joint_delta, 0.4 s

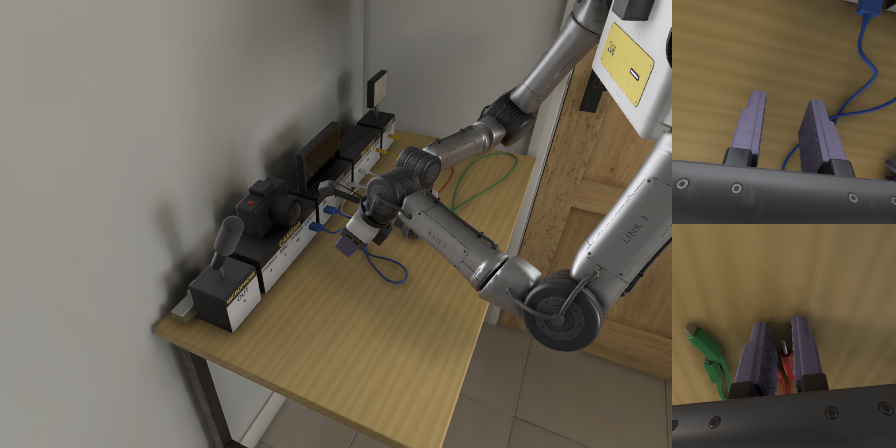R joints 21 13 -53 92 24 -95 -33, 400 -42 796, 0 0 -100, 100 -8 0, 16. L joints 18 17 -33 100 14 -77 19, 524 120 880, 48 -15 -87, -30 -96 0, 30. Torso joints 532. Base. Camera 413 824 1493, 15 -77 -62, -98 -17 -2

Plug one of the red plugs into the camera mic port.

R496507501502500506498500 B500500500
